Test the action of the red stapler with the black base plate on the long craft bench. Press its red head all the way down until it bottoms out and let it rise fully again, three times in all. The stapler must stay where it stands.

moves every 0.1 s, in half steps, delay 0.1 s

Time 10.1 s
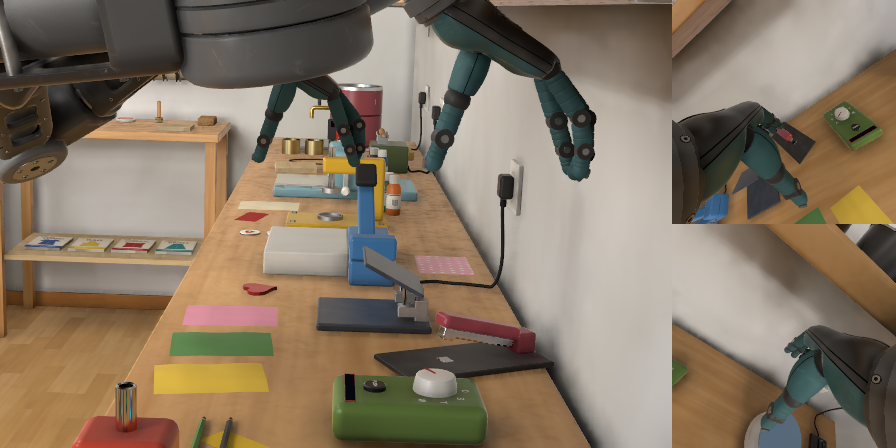C512 R536531472501600500600499499096t515488623i521606624m504606625r487607622e490498384 L492546576500600499400500501096t515512623i521394624m504394625r487393622e397547603

hold
Lt507496501i500497499m500499500
Lt537474501i501491496m500491499r500496499
Lt558443487i503475486m500478495r499487495
Lt552417467i505469479m500461482r496472485
Lt512410453i505469475m500464479r495469480
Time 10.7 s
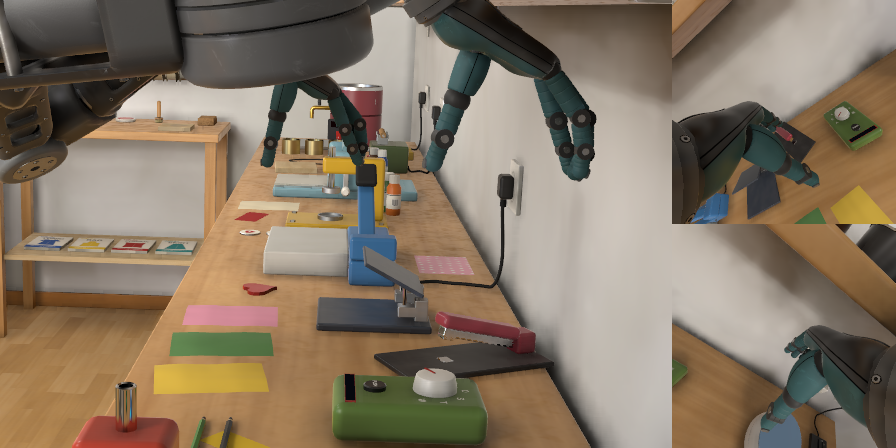C512 R536531472501600500600499499096t515488623i521606624m504606625r487607622e490498384 L492546576500600499400500501090t550490624i522386621m504384624r487389620e397547603

Lt487436463i503483483m500480487
Li501497496m500493494r499491492
Li499504504m500501500
Lt494506506i493525519m500525515r501512509
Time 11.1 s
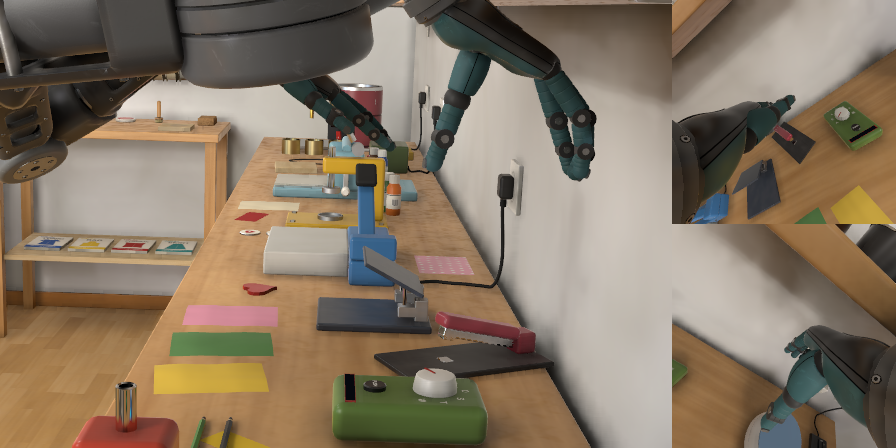C512 R536531472501600500600499499096t515488623i521606624m504606625r487607622e490498384 L492546576500600499400500501032t564401577i526359600m504351606r483358601e397547603

Lt491521512i491557526m500572515r502552520
Lt482536511i492577518m502598481r505591497
Lt470544500i497561506m502578455r506586459
Lt473536493i500534498m503536455r506550450
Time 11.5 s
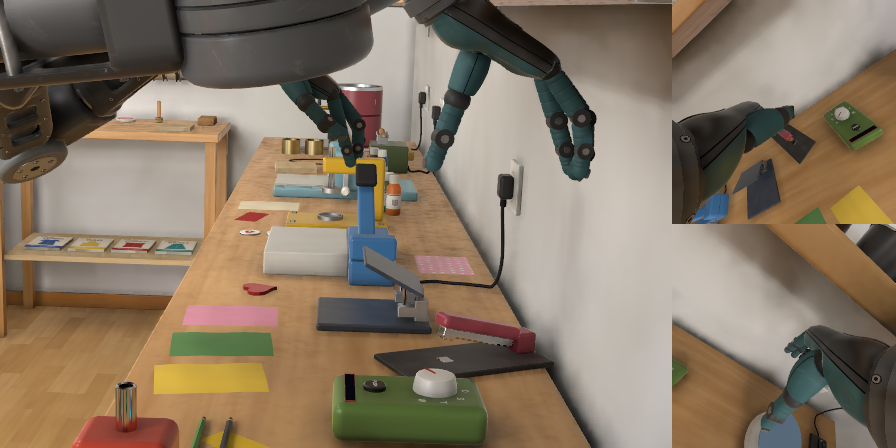C512 R536531472501600500600499499096t515488623i521606624m504606625r487607622e490498384 L492546576500600499400500501000t551417588i517413628m503420620r484410620e397547603

Lt482523494i501512498
Li500504499m500501493
Lt496503498r500500494
L515506505t496503498i500505498
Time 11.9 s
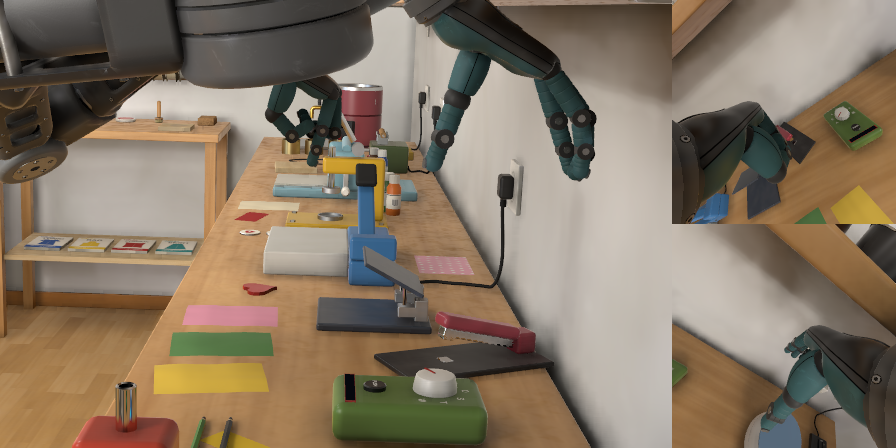C512 R536531472501600500600499499096t515488623i521606624m504606625r487607622e490498384 L492546576500600499400500501000t525453582i517447626m506456575r490460570e397547603

L538516512501500497500i500503499
L565528521501500495500i501503499
L582536527500500493500i500502499
L593544532499500491500i500502500
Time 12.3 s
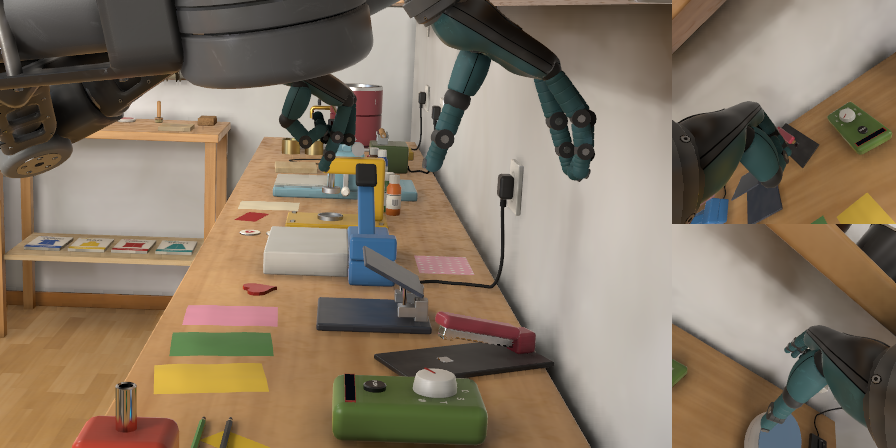C512 R536531472501600500600499499096t515488623i521606624m504606625r487607622e490498384 L499549578502600499400502501000t521456580i517451625m506456574r490460566e399545604

L597548532501500490500i500502500
L594554531501500490500i500500501e539460521
L593556530501500490500
L592560531501500490500
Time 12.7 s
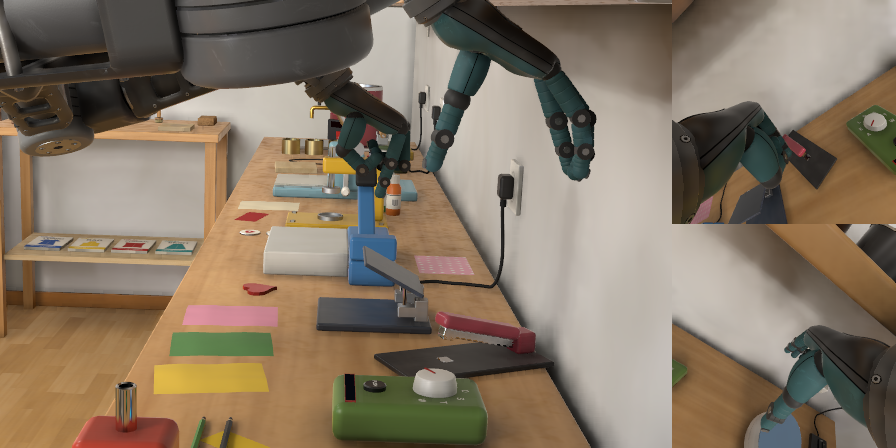C512 R536531472501600500600499499096t515488623i521606624m504606625r487607622e490498384 L518558584507600499400507501000t521456580i517453624m506456574r490460566e407538608

L589564530501500490500
L579566526501500490500i500501500
L565564526501498490500i500500501e544480503
L554562523499498491500e537540487
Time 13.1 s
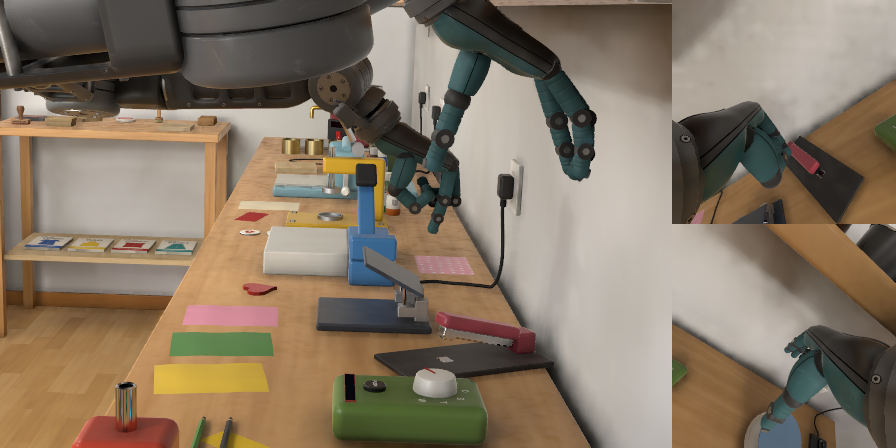C512 R536531472501600500600499499096t515488623i521606624m504606625r487607622e490498384 L535571590512599500401512501000t521456580i517452624m506456574r490460566e417526612

L543558513499500494500
L535552507501500495500
L522532505
L508514502501500497500
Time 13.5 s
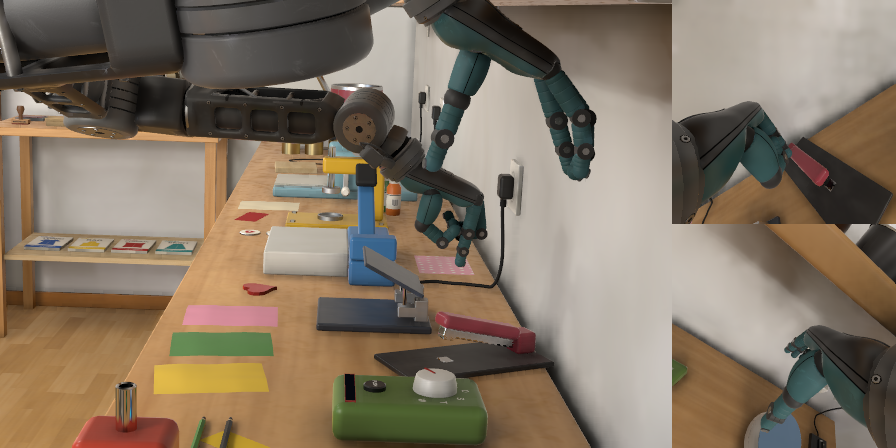C512 R536531472501600500600499499096t515488623i521606624m504606625r487607622e490498384 L545582593516599500401516500000t521456580i518453624m506456574r490460566e424535609

hold
L498500501
hold
L500510496
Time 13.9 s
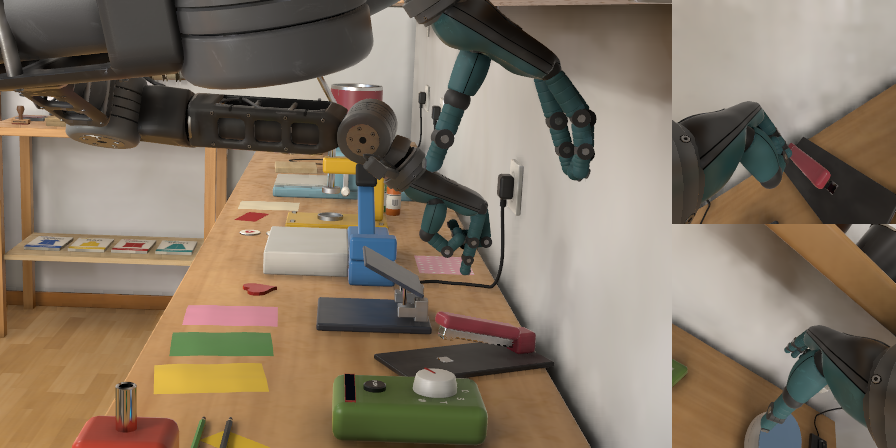C512 R536531472501600500600499499096t515488623i521606624m504606625r487607622e490498384 L546584594517599500402517501000t521456580i518453624m506456574r490460566e424537609

L496528486
L493546481
L494552483
L496552490
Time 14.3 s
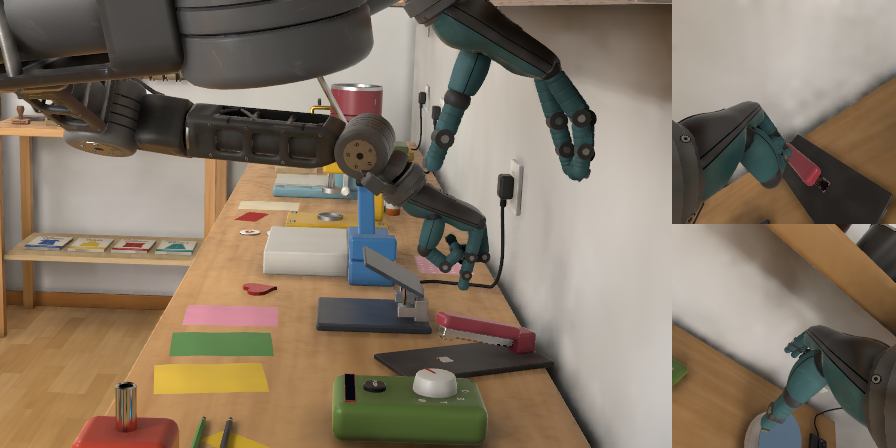C512 R536531472501600500600499499096t515488623i521606624m504606625r487607622e490498384 L545590591517598500402517501000t521456580i518453624m506456574r490460566e424539608

L495546496
L492540495
L490536495
L491534496
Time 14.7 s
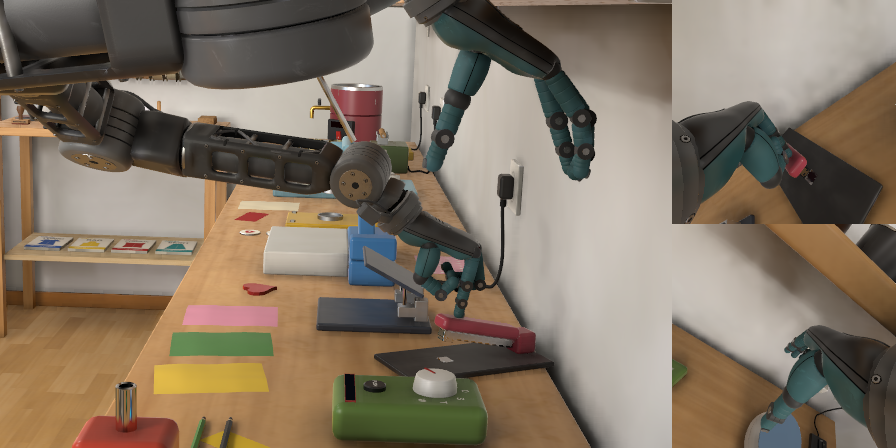C512 R536531472501600500600499499096t515488623i521606624m504606625r487607622e490498384 L544599590517598500402517500000t521456580i518453624m506456574r490460566e423544606

L491532496
L495526499i499498501
L497522499
L497518499
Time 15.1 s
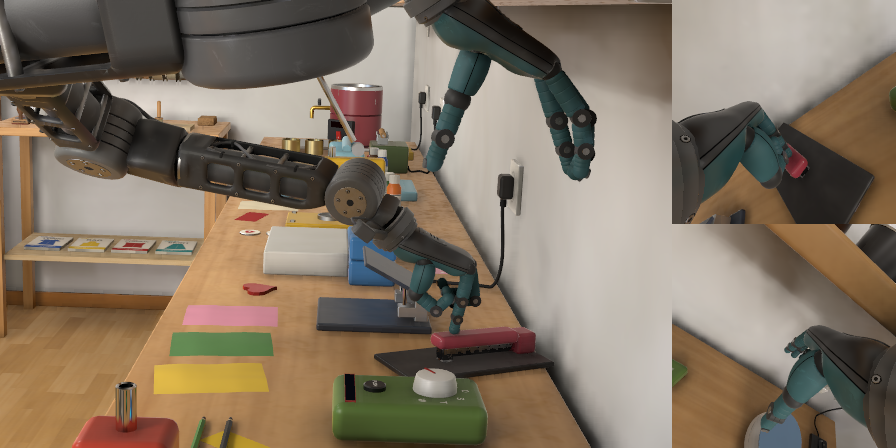C512 R536531472501600500600499499096t515488623i521606624m504606625r487607622e490498384 L543604589518598500402518500000t521456580i517453624m506456574r490460566e422546605

L497514499
Li499496501
hold
Li499495502
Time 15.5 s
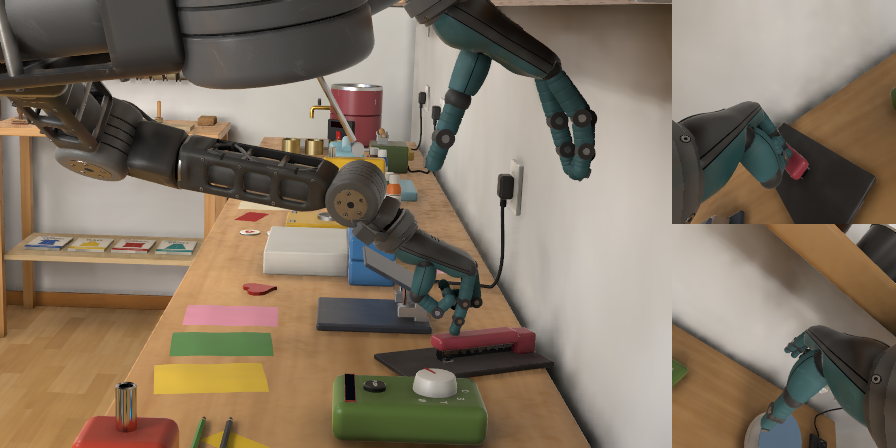C512 R536531473501600500600499499096t515488623i521606624m504606625r487607622e490498384 L543604589518598500402518500000t521456580i518455623m506456574r490460566e422546604

Li499494502
L495506499
L496498500i499495502
L501482502i499494502
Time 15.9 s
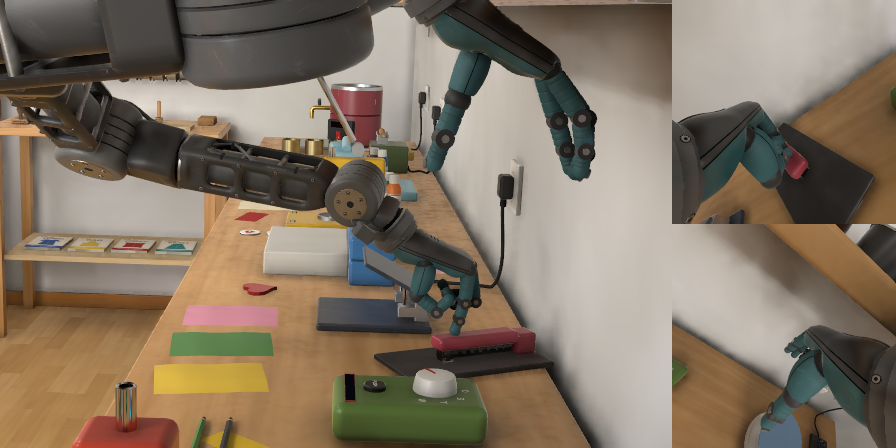C512 R536531473501600500600499499096t515488623i521606624m504606625r487607622e490498384 L543604589518598500402518500000t521456580i517453624m506456574r490460566e422546605

L508468505i499495502
L513462506i499497501
L510464505i499498501
L505474501i500501500
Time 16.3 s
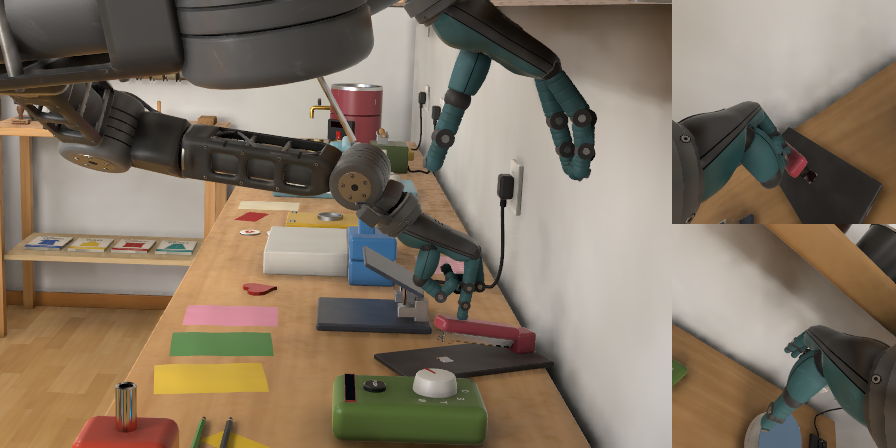C512 R536531473501600500600499499096t515488623i521606624m504606625r487607622e490498384 L544598590518598500402518500000t521456580i517448626m506456574r490460566e423544606

L503482501i500503499
L502498499
L500512500i500502499
L493528497
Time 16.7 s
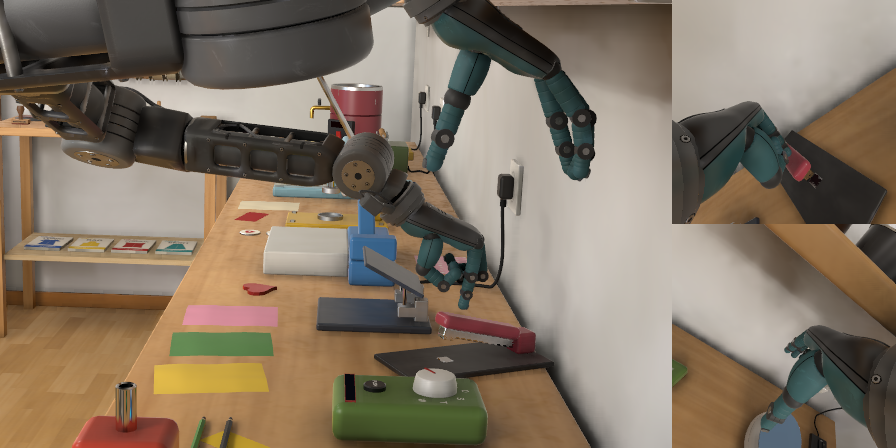C512 R536531472501600500600499499096t515488623i521606624m504606625r487607622e490498384 L545595590517598500402517500000t521456580i517451625m506456574r490460566e424543606

L488534496
L488536496i500501500
L491538496
L493534497i500502499
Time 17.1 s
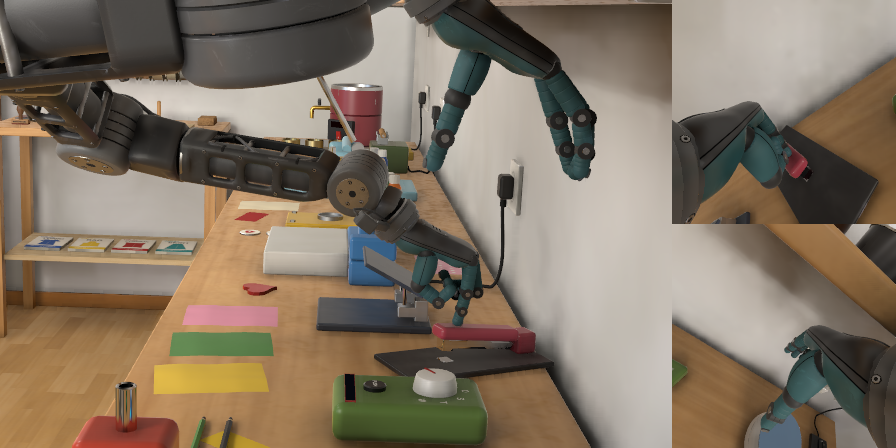C512 R536531473501600500600499499096t515488623i521606624m504606625r487607622e490498384 L543601590518598500402518500000t521456580i517452625m506456574r490460566e422545605

L496524498i500501500
L497508499i500499500
L497498499
L500482500i500499500
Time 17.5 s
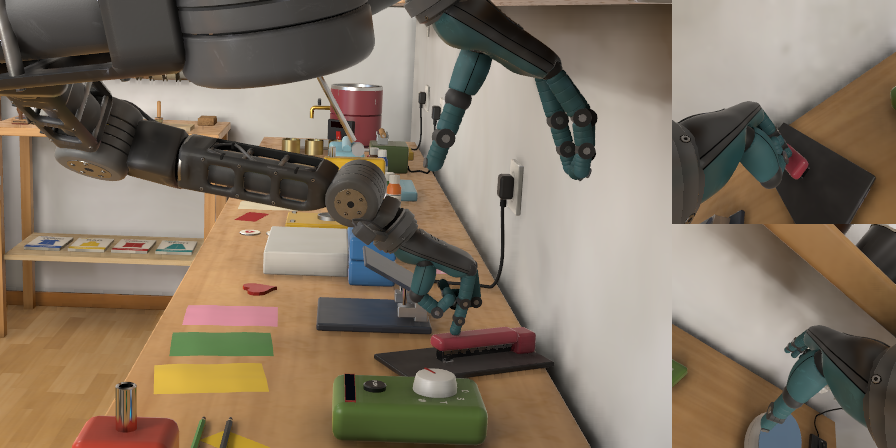C512 R536531473501600500600499499096t515488623i521606624m504606625r487607622e490498384 L543604589518598500402518500000t521456580i517453624m506456574r490460566e422546604

L507468503i500498501
L510462505i499497501
L509466504i500498501
L507474503i500502499
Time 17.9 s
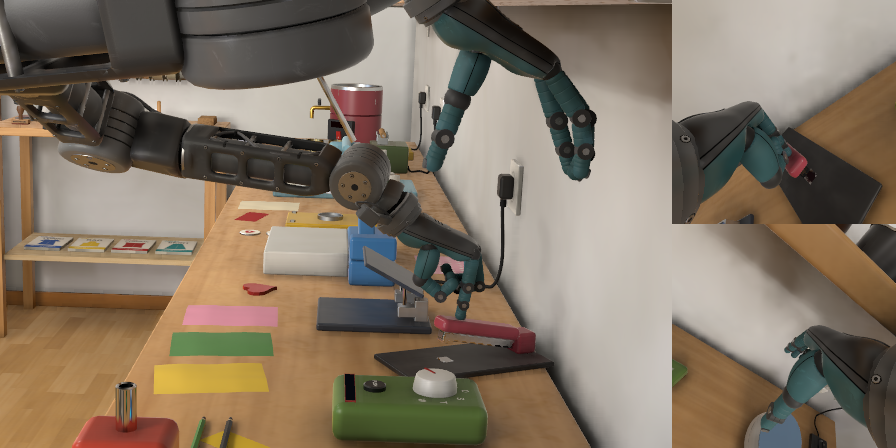C512 R536531472501600500600499499096t515488623i521606624m504606625r487607622e490498384 L544597590517598500402517500000t521456580i517450625m506456574r490460566e423544606

L503484501
L500498500
L500512500
L496528498i500501500
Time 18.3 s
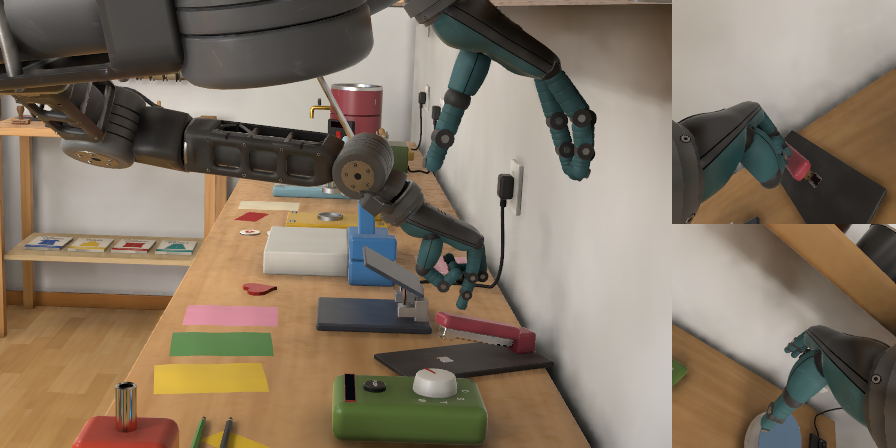C512 R536531472501600500600499499096t515488623i521606624m504606625r487607622e490498384 L545595590517598500402517500000t521456580i517453624m506456574r490460566e424543606

L490534495
L487538494
L488536496i500499500
L493532497
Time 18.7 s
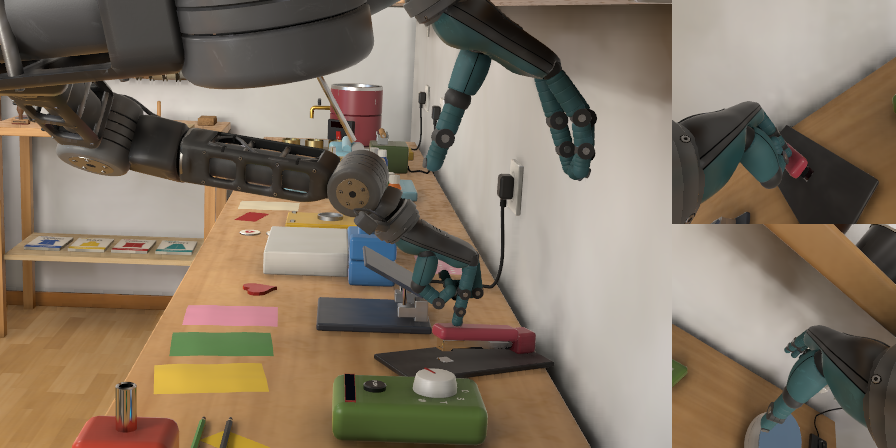C512 R536531473501600500600499499096t515488623i521606624m504606625r487607622e490498384 L543601590518598500402518500000t521456580i517452624m506456574r490460566e423545605

L496524498
L497508499i500498501
L497494499i500498501
L503480501i499498501
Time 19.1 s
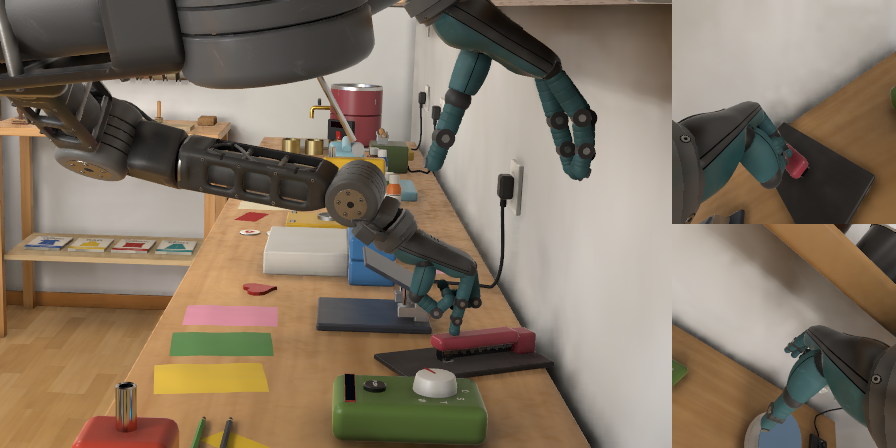C512 R536531473501600500600499499096t515488623i521606624m504606625r487607622e490498384 L543604589518598500402518500000t521456580i518453624m506456574r490460566e422546604

L509464504i499499500
L510452505
L508442505
L497434502i499497501
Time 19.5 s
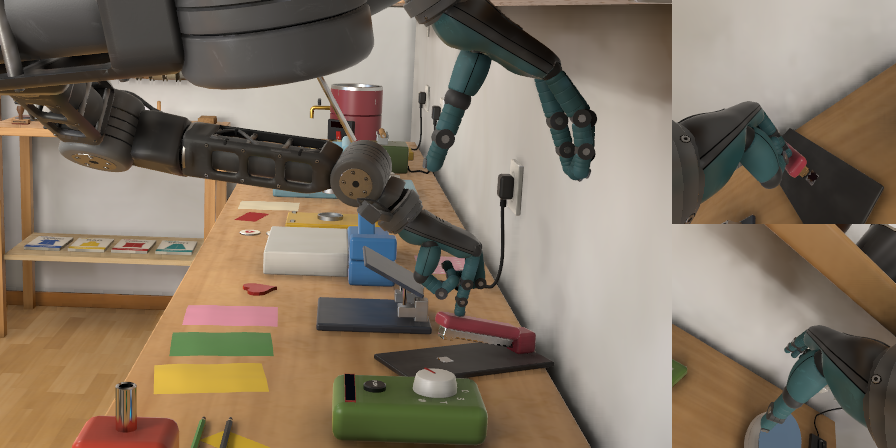C512 R536531472501600500600499499096t515488623i521606624m504606625r487607622e490498384 L544596590517598500402517500000t521456580i517454624m506456574r490460566e423544606

L487424501i500498501
L471422502
L460426499e466428525
L457438496e461466512
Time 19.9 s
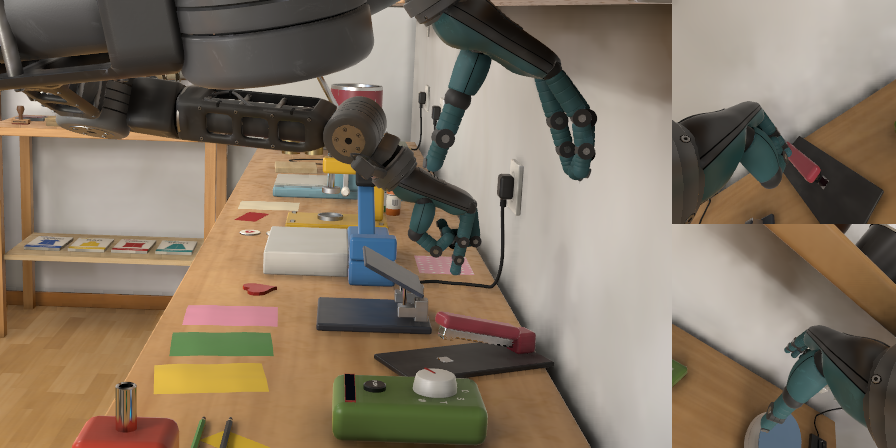C512 R536531472501600500600499499096t515488623i521606624m504606625r487607622e490498384 L541581591517598500402517500000t521456580i517452625m506456574r490460566e421534610

L460454496
L474474500
hold
hold
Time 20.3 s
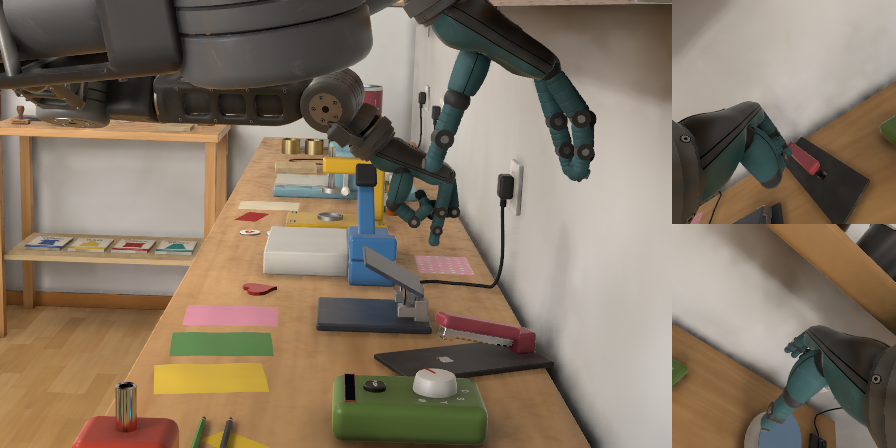C512 R536531472501600500600499499096t515488623i521606624m504606625r487607622e490498384 L534573590517598500402517500000t521456580i517452625m506456574r490460566e413531611

hold
hold
Lt500500502i499498501m500500501
L500500500t500500513i499485504m500500510r500501504
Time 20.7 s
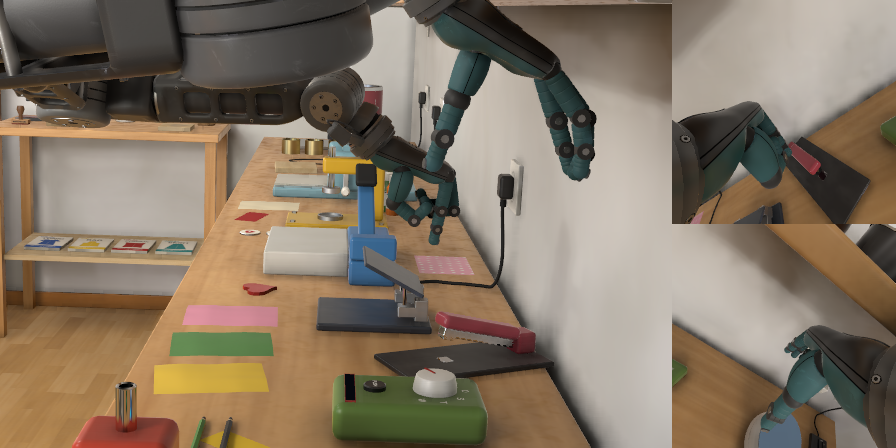C512 R536531472501600500600499499096t515488623i521606624m504606625r487607622e490498384 L534573590517599500401517500000t521456580i517452625m506456574r490460566e413531611

Lt498514535i500465504m499492529r499500523
Lt495542542i502452501m498466546r498476549
Lt495553530i504456497m498446540r498448552
Lt497544510i504473495m499451522r498435532
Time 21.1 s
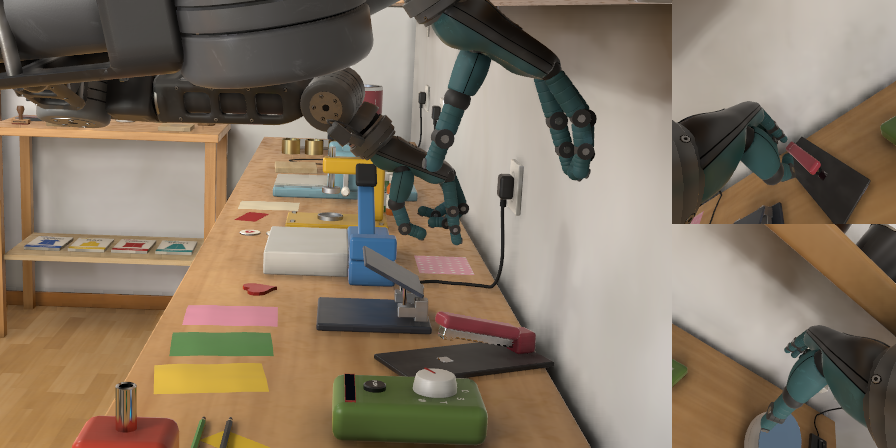C512 R536531472501600500600499499096t515488623i521606624m504606625r487607622e490498384 L534573590517599500401517500037t517479621i518414629m504440614r489453603e413531611

Lt499521499i503487497m500473505r499459509
Lt500508498m500485500r500483499
Lr500492498
hold
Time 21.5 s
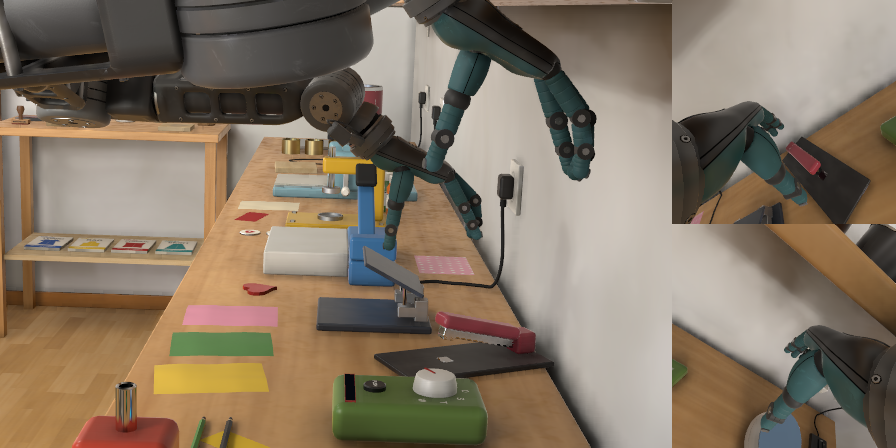C512 R536531472501600500600499499096t515488623i521606624m504606625r487607622e490498384 L534573590517599500401517500096t515511623i521395624m504398626r488399623e413531611

hold
hold
hold
hold
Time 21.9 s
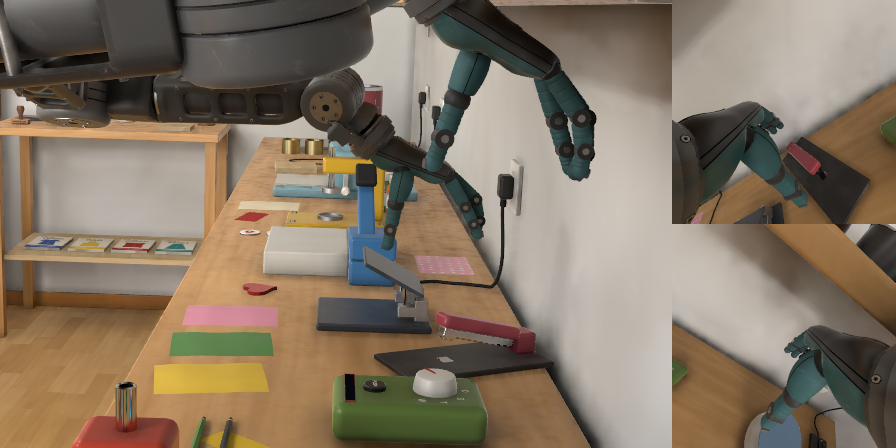C512 R536531472501600500600499499096t515488623i521606624m504606625r487607622e490498384 L534573590517599500401517500096t515513623i521394624m504394626r487393622e413531611

hold
hold
hold
hold
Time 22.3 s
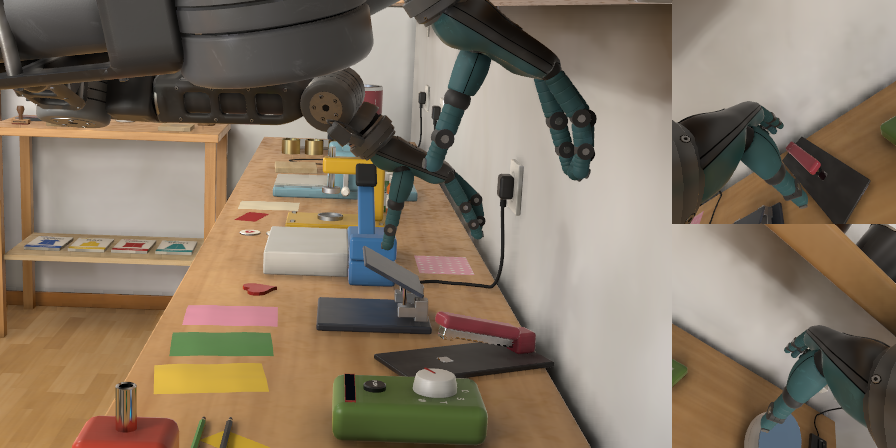C512 R536531472501600500600499499096t515488623i521606624m504606625r487607622e490498384 L534573590517599500401517500096t515513623i521394624m504394626r487393622e413531611

done
